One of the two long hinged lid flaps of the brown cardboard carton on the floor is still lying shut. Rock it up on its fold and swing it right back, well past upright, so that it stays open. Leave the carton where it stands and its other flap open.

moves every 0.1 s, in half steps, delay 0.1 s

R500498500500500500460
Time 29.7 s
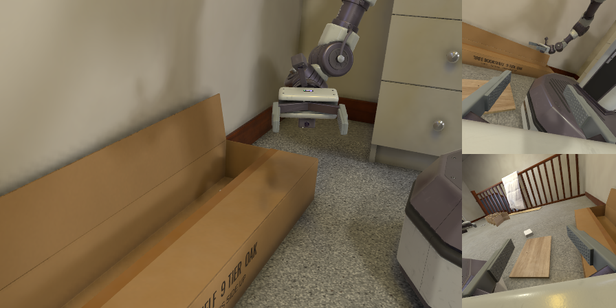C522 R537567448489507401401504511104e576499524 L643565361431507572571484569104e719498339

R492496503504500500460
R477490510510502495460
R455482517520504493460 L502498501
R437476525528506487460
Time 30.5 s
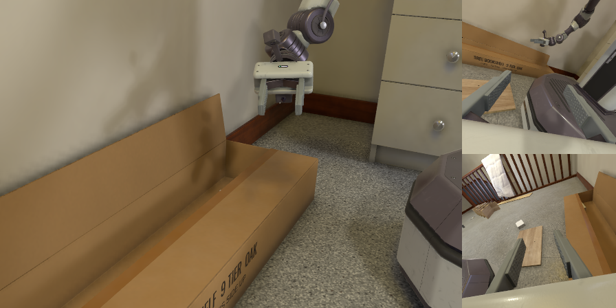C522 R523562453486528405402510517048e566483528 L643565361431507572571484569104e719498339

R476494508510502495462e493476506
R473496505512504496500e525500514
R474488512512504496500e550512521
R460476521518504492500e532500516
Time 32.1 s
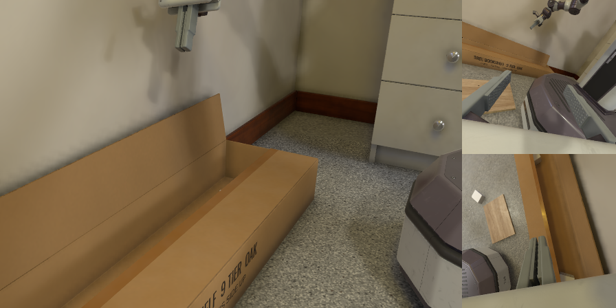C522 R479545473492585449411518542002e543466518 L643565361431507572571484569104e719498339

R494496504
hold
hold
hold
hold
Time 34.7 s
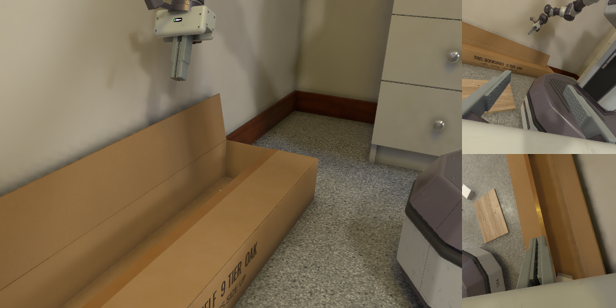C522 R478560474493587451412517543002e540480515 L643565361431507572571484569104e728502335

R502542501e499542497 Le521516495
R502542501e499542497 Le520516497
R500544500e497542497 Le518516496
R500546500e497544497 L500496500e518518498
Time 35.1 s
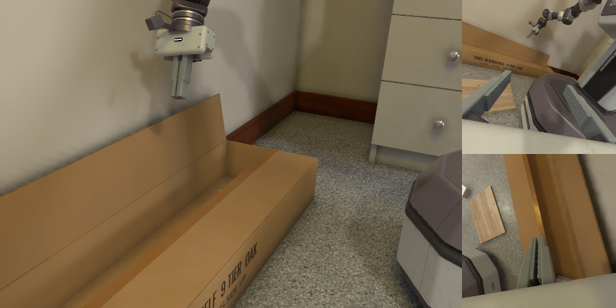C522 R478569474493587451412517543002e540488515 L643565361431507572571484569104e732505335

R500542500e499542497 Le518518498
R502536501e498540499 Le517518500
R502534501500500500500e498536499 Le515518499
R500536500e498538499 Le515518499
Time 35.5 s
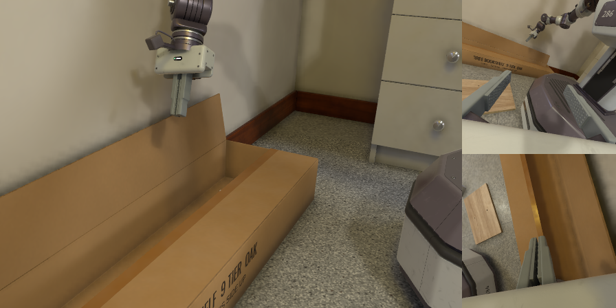C522 R478578474493587451412517543002e540497515 L643565361431507572571484569104e735509334

R500542500e498542499 Le517522500
R501544498e500546500 Le518524503
R502540501e500544500 Le518524503
R502542501e500546500 Le518524503
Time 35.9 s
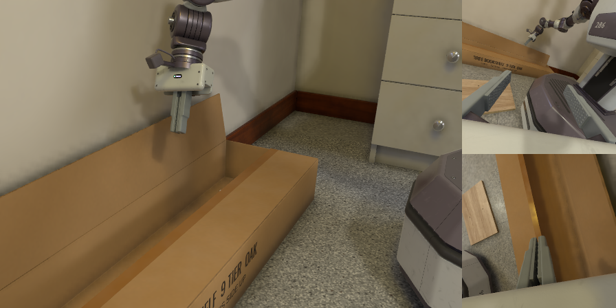C522 R477587474493587451412517543002e540505515 L642565361431507572571484569104e739513334

R502544501e500548500 Le516526504
R502544501e498546499 Le516526504
R500540500e498542499 Le516524504
R500540500e498544499 Le516526504
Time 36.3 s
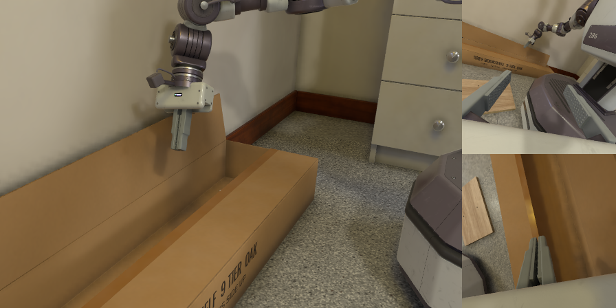C522 R478596474493587451412517543002e540514515 L642565361431507572571484569104e742518335

R500540500e500546500 Le515528506
R502540501e500544500 Le513528505
R500538500e500540500 L503500499e513526505
R500534500e500540500 Le513526505
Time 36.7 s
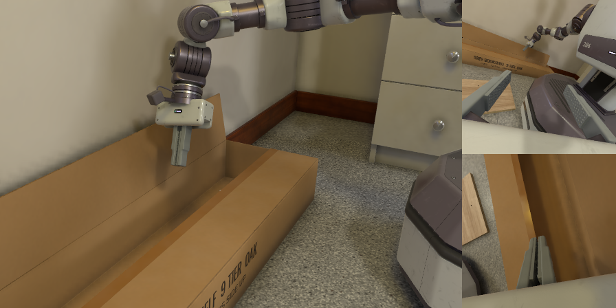C522 R478605474493587451412517543002e540523515 L643565361431507572571484569104e746523336

R500532500e500542500 Le511528504
R500530500e500538500 Le511526504
R500528500e500530500 L500500500e507522503
R502524501e500526500 Le506520502
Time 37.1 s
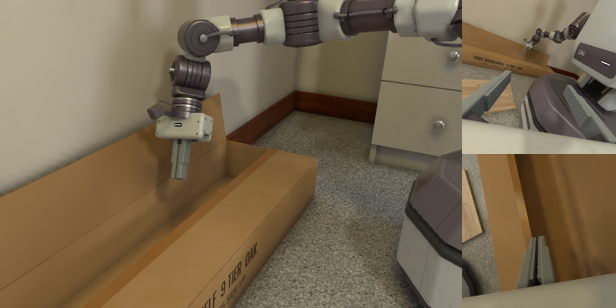C522 R478612474493587451412517543002e540531515 L643565361431507572571484569104e748528337

R502520501e500524500 Le506516502
R500520500e500522500 Le506514502
R500516500e498518499
R500512500e499514497
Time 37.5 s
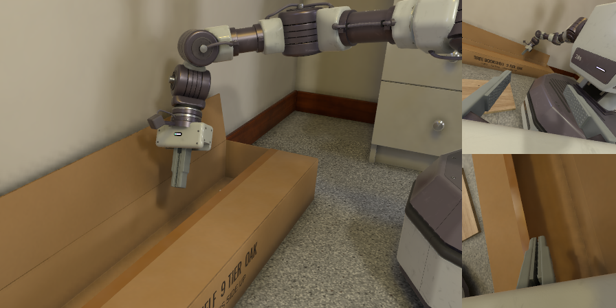C522 R478616474493587451412517543002e540536515 L643565361431507572571484569104e749531338

R500508500e501510498 L502500501
R502506501
R502502501
hold
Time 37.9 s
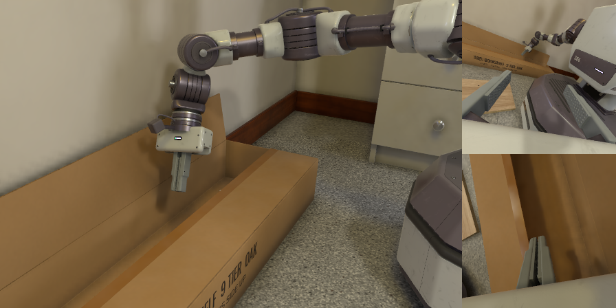C522 R478618474493587451412517543002e540538515 L643565361431507572571484569104e750532338

R500500500
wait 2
R505526498495500492500e481514478
R511552493492500482500e461520451
R514562490489500479500
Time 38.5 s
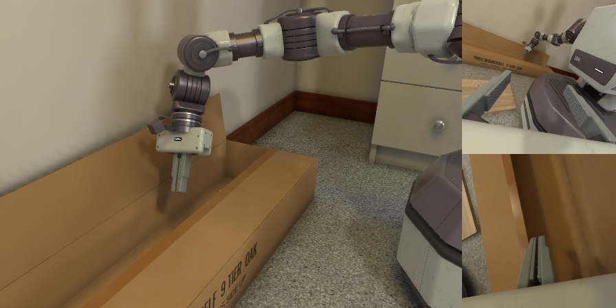C522 R478620474495587450412519543002e539539514 L643565361431507572571484569104e750532338

R516550491490500481500
R518546492492502482500
R522548491492500482500e477504464
R530548490493500480500e488506474
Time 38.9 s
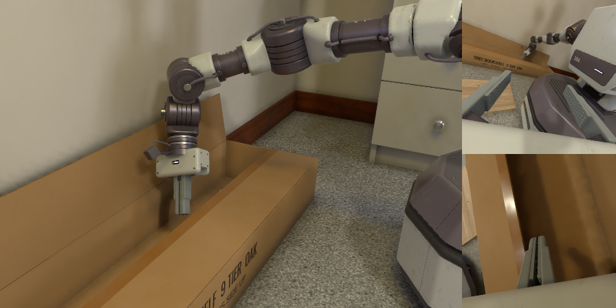C522 R481631471506582444416535542002e531542503 L643565361431507572571484569104e750533338

R538546489491500479500e496516483
R539540487491500479500
R539528487492500482500
R524500492
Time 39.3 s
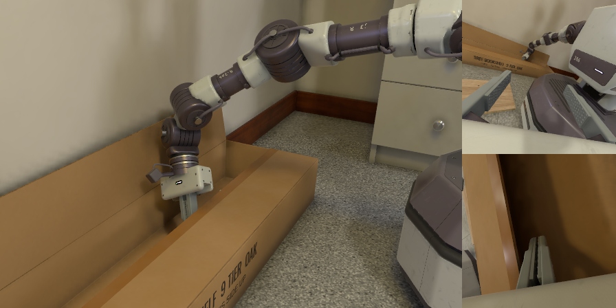C522 R487640469518577438422549539002e529545498 L643565361431507572571484569104e750533338

R511472498499500497500
R504450501
R503438499
R508430497
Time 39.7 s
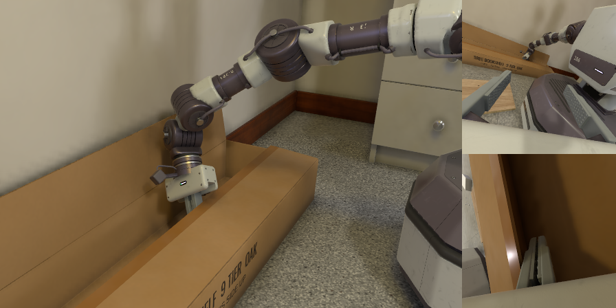C522 R490637467521575437424553538002e529543500 L643565361431507572571484569104e750533338

R514426492e510482523
R524428488
R532430482
R539434481
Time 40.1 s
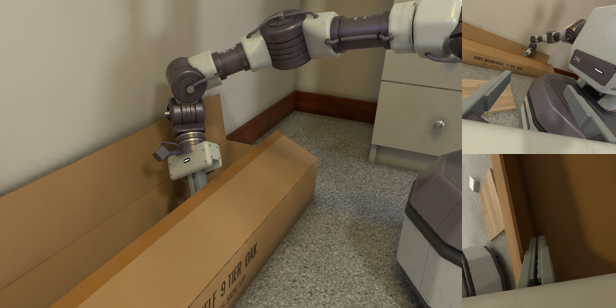C522 R493623466521575437424553538002e532539505 L643565361431507572571484569104e750532338

R549432473e557506564
R561430468499500502500e564508567
R568438466502500507500e570508565
R574448464505500510500e569518554
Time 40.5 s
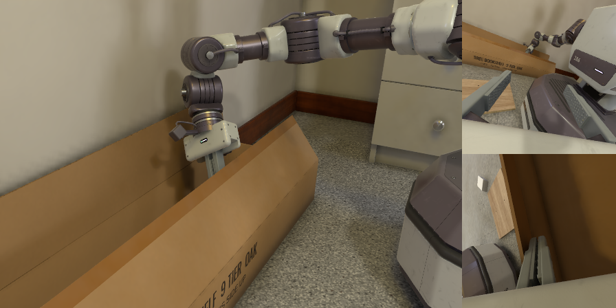C522 R502610462521576438424552538002e544541518 L643565361431507572571484569104e750533338

R577468461504500512500e564530541
R582482458504498512500
R585502457504498512500
R582520458504498512500
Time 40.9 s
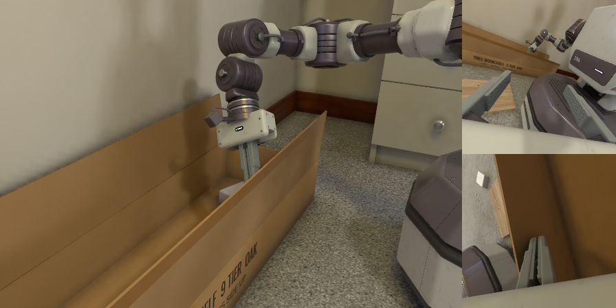C522 R518604454514580441420544540002e558546528 L643565361431507572571484569104e750533338

R574536462505500510500
R563544468503500510500
R549548478503500508500
R536546484503498508500
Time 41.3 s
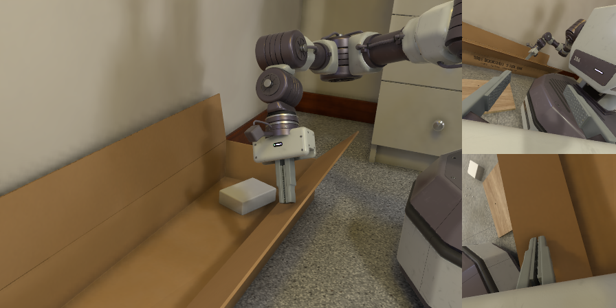C522 R532610447507583444417536542002e567554530 L643565361431507572571484569104e750533338

R523538490
R513528494500500504500
R505514498
R503504499
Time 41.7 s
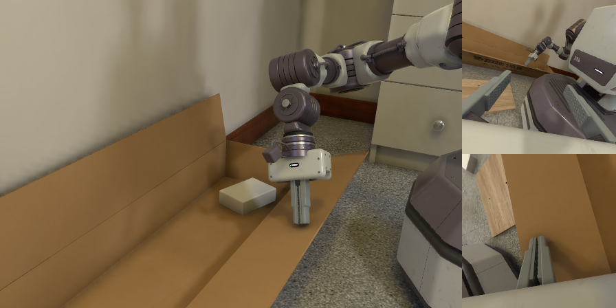C522 R538618444504584446415531542002e571560529 L643565361431507572571484569104e750533338

hold
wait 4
R497500501
hold
hold
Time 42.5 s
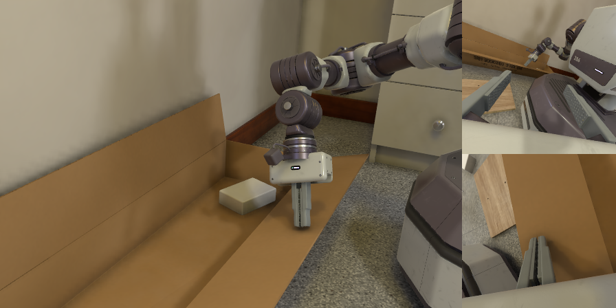C522 R538619444504584446415531542002e571560529 L643565361431507572571484569104e750533338

hold
R497480501500500500540
R492458503500500500540
R487436506500500500540
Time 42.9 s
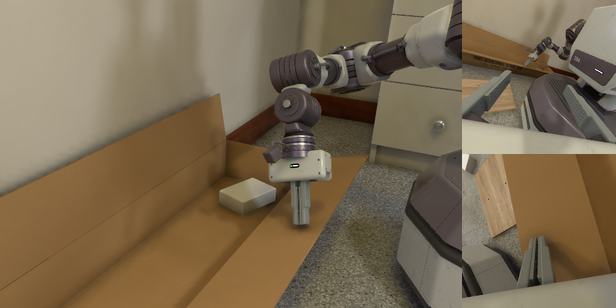C522 R537617444504584446415531542002e571560529 L643565361431507572571484569104e750533338

R481426510500500500540
R476422512500500500540
R474426514500500500540
R474436512500500500540
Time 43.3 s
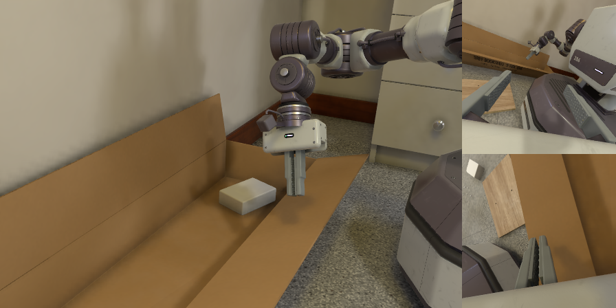C522 R533602446503584446415531542008e567551531 L643565361431507572571484569104e750533338

R474448512500498500540
R479462511500500500540
R484472509500500500540
R492486505500500500540
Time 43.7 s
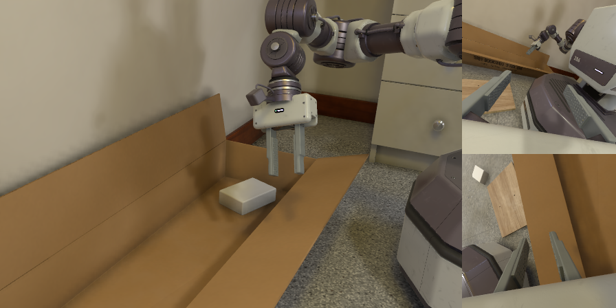C522 R528592449503584446415531542043e563545531 L643565361431507572571484569104e750533338

R496494500500500500540
R500498500500500500540
R500498500500500500538
hold
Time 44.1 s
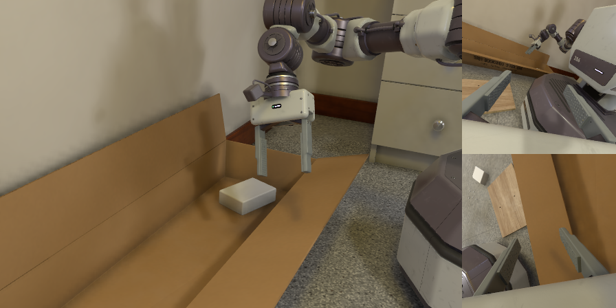C522 R528591449504584446415531542079e562544531 L643565361431507572571484569104e750533338

hold
hold
hold
hold
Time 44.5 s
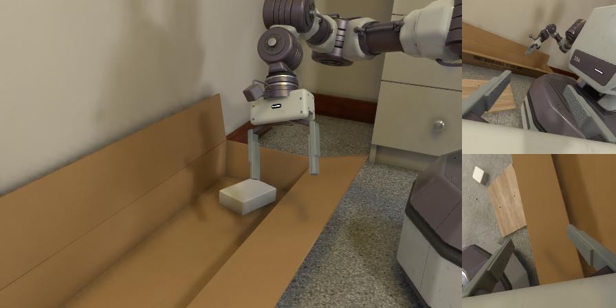C522 R528591449504584446415531542103e562544531 L643565361431507572571484569104e750533338

hold
hold
hold
hold
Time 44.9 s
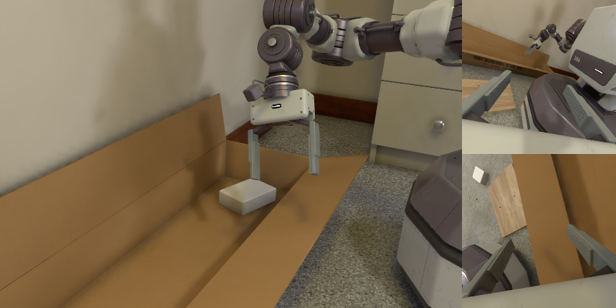C522 R528591449504584446415531542103e562544531 L643565361431507572571484569104e750533338

hold
hold
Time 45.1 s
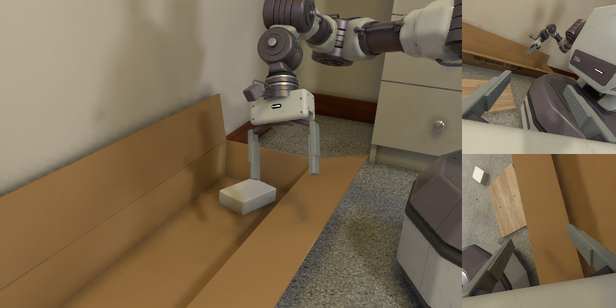C522 R528591449504584446415531542103e562544531 L643565361431507572571484569104e750533338

hold
hold
hold
hold
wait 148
done
